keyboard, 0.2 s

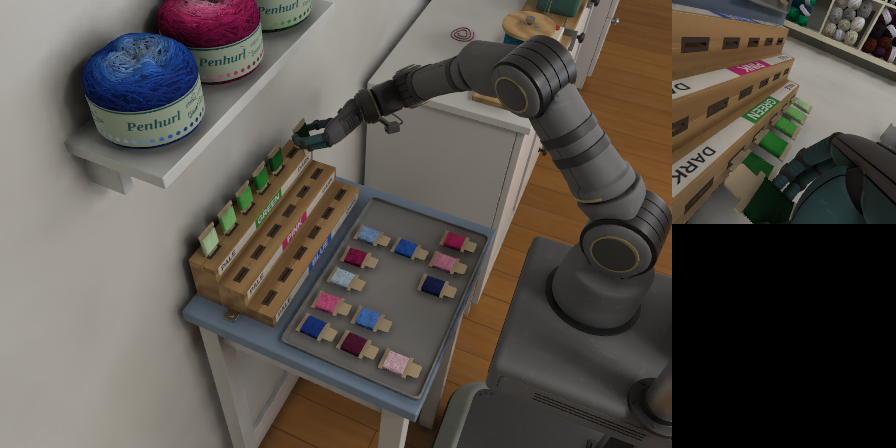R -59 759 921, -83 41 38, -42 -1 -91, 30, tips 13 17 104, 18 60 105, 3 60 105. Base. Camera 922, 0 74 68, 100 0 0

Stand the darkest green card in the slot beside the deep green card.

> a11 f7 w8 i3 q1 j6 x15
